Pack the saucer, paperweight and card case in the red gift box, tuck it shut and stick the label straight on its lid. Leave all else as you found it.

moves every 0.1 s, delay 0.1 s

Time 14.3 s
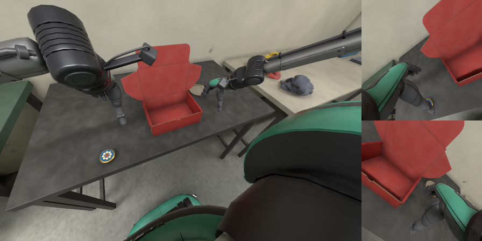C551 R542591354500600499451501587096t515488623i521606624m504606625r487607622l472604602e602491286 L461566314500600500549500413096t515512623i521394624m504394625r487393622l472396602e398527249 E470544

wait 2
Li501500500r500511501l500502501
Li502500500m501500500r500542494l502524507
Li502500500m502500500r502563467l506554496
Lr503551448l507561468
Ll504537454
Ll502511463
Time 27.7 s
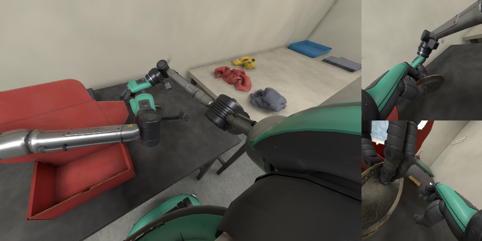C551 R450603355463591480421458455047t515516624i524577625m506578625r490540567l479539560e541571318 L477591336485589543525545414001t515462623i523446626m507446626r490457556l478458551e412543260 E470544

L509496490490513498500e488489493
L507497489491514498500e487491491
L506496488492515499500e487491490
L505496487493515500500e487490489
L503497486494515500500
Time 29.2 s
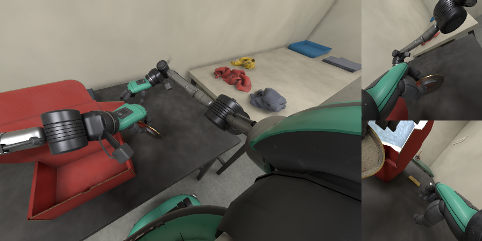C551 R450603355463591480421458455047t515516624i524577625m506578625r490540567l479539560e541571318 L476587309515596524446528421001t515462623i523446626m507446626r490457556l478458551e387529231 E470544

L487497478503515496500
L488497481503513496500t505469485i496520490
L492497489502508497500
hold
R500500500
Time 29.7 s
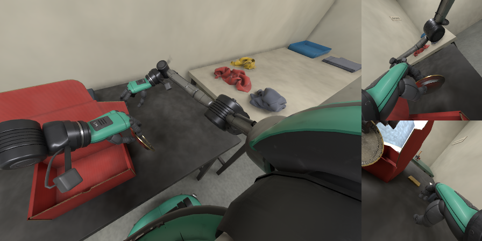C551 R450603355463591480421458455047t515516624i524577625m506578625r490540567l479539560e541571318 L471586302525594525434535434001t515462623i525447626m507446626r490457556l478458551e384522220 E470544

hold
R500499500
R500494499e498497499 L500495499e500497498
R500487499e494491495 L500488499e500496495
R500479499e491483492 L500480499501500500500e501493493
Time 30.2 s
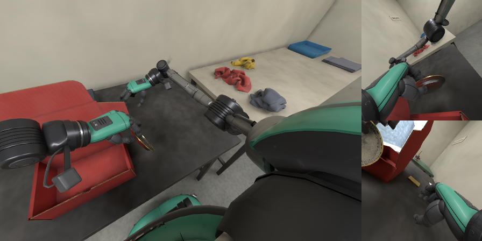C550 R450602356463591479421458455047t515516624i524577625m506578625r490540567l479539560e540571317 L471586302524594524434534434001t515462623i525447626m507446626r490457556l478458551e384522220 E470544

R501475499e490478492 L500475499e501491492
R500473499e491476493 L500473499e501492492
R500477499500500500500e492476494 L500477500e501492493
R500481500e493476494 L499481501e502491495
R500483500e493475495 L499482500e502491495
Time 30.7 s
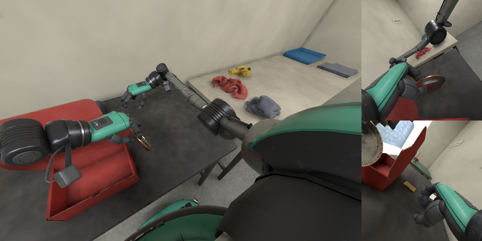C548 R447602360463591480422458455047t515516624i524577625m506578625r490540567l479539560e532571318 L469585306524594525434535434001t515462623i525447626m507446626r490457556l478458551e382530220 E470544

R500481500e494475495 L500480500e502492495
R500480500e493475496 L500480500m497520487e502492496
R501482499e494475496 L500481499e502494496
R500482499e493474496 L500481499e503495495
R500482500e492473496 L500482500500500500500e503497495
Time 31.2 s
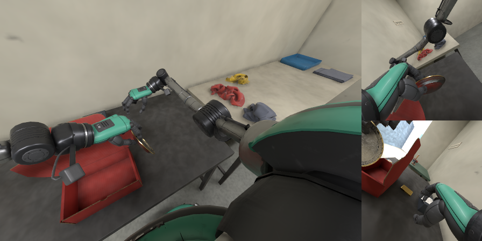C546 R445604363463591480422458455047t515516624i524577625m506578625r490540567l479539560e527570319 L467587310525594525434535434001t515463623i525447626m507446626r490457556l478458551e381538220 E470544

R500487500e491472496 L500487500e504500496
R500494499e493483498 L500493500e504508496
Re496494499 L500498500500500500500e502511498
R500502500499500499500
L500499501500500500500
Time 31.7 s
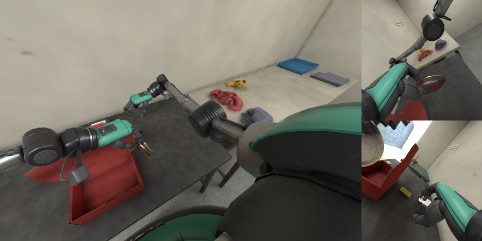C546 R444607365463591479421458455047t515516624i524577625m506578625r490540567l479539560e523569319 L466590311525594524434535434001t515463623i525447626m507446626r490457556l478458551e382548220 E470544

hold
Lt506469485i494520490
L490501493499502501500
L474505484497506503500
L463509480497509503500
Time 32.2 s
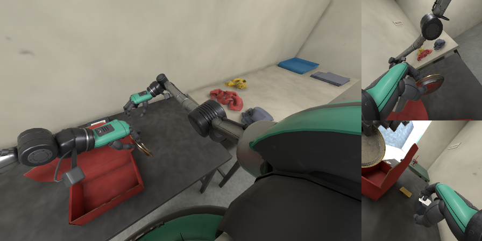C546 R444607365463591479421458455047t515516624i524577625m506578625r490540567l479539560e523568319 L460591308523595521430532435001t516463623i522446626m507447625r490457556l478458551e381546215 E470544

L460513480498510501500
L460517482499510500500
L461520484501510499500
L465520488502509498500
L471519492502507498500
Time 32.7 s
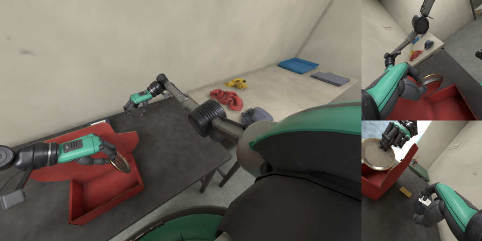C546 R444607365463591479421458455047t515516624i524577625m506578625r490540567l479539560e523568319 L440601299528595517420532449001t516463623i522446626m507447625r490457556l478458551e381550202 E470544

L481513496501505499500
L492505499
hold
hold
hold
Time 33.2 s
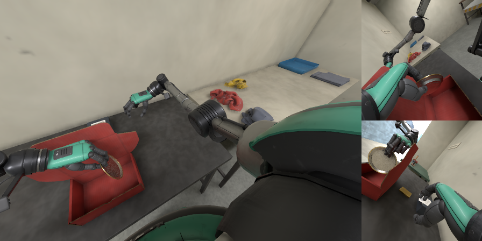C546 R444607365463591479421458455047t515516624i524577625m506578625r490540567l479539560e523568319 L435604298529594517419534453001t516463623i522446626m507447625r490457556l478458551e381551201 E470544

hold
L502515501
L504531503t504469485i496521489
L505537504e503513510
L504536504e504514510
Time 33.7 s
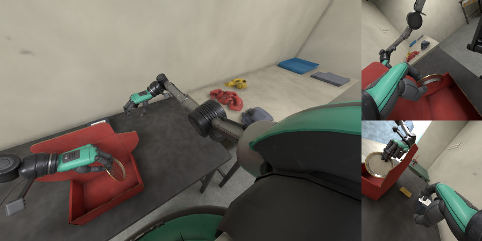C546 R444607365463591479421458455047t515516624i524577625m506578625r490540567l479539560e523568319 L436615299530594516419534453001t516463623i525447625m507447625r490457556l478458551e382555204 E470544

L503532503i494519490e504513509
L503527501
L500522500
L498517498
L494512496
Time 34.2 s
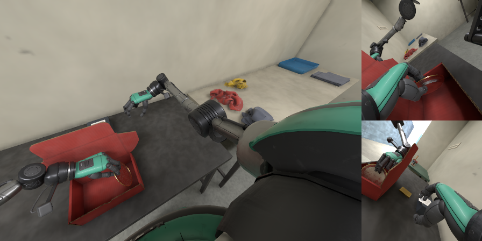C546 R444606365463591479421458455047t515516624i524577625m506578625r490540567l479539560e523568319 L437629300530594517419534453001t516463624i525447625m507447625r490457556l478458551e384561207 E470544

L490510494
L488509493
L489509493
L489510493
L490511494500501501500t505466483i495517491
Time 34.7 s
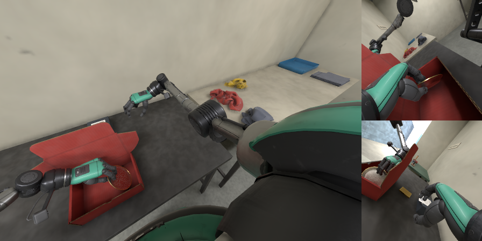C546 R444606365463591479421458455047t515516624i524577625m506578625r490540567l479539560e523568319 L431634297530594517419535453003t516465624i524448625m507447624r490457556l478458551e385563204 E470544

L491512495
L492513495t504464483i495516492m498517489
L492514494
L492514495i495515493m498516491
L494510496t504460481i494512494m499515492
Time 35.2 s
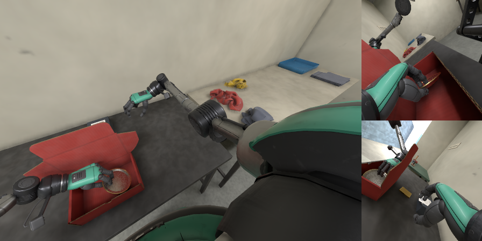C546 R444606365463591479421458455047t515516624i524577625m506578625r490540567l479539560e523568319 L427639295531593518419536454007t517471626i528450624m506448623r490457556l478458551e385565203 E470544

hold
hold
hold
L498508499t501477493i495507497m499508496
L497511498t501500500i501500500m500501500
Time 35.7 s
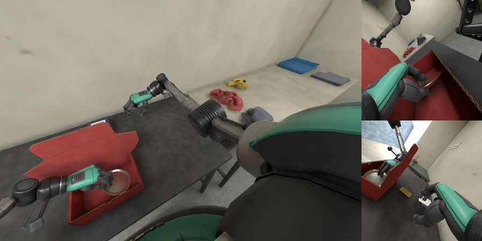C546 R444606365463591479421458455047t515516624i524577625m506578625r490540567l479539560e523568319 L427640294531593518419536454008t516472626i527450624m507447623r490457556l478458551e386566203 E470544

L498512498t501501500i501499500m500499500
L499512498t501500500i501498500
L499511499t500498499i500498499m500498500e500500505
L499509499t500498499i500497499m500498500
L499508499t499496498i500492500m500494501r500501502l500501501
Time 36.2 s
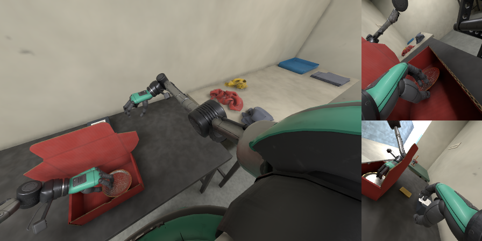C546 R444606365463591479421458455047t515516624i524577625m506578625r490540567l479539560e523568319 L426646293530594517418535454019t517479626i529446624m508444623r490457556l478458551e386567204 E470544

L498508499t498492498i498490501m499492502r500502506l501502505
L495505497t497490498i495491501m498493502r500502504l500501504
L492503495i494497501r500502508l501501507
L490501494t499491498i497504500m499504500r500501505
L490499495t501486496i498510498m500510497r500500501l501500501
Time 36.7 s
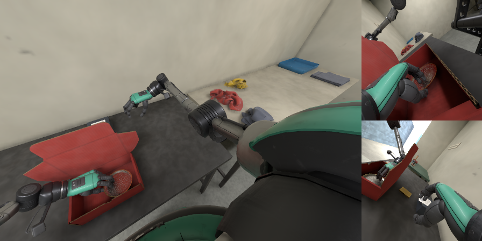C546 R444606365463591479421458455047t515516624i524577625m506578625r490540567l479539560e523568319 L422648291529594517418534453018t515469624i523437625m506435626r490460564l479461558e387567204 E470544

L494499497t502480493i499513496m500513495r500500497l500500497
L498499499t502486495i499508497m500508496r500500497l501500497
Lt499511504i501493502m500494503r500500502l500500502
Lt499514505
Lt499512504
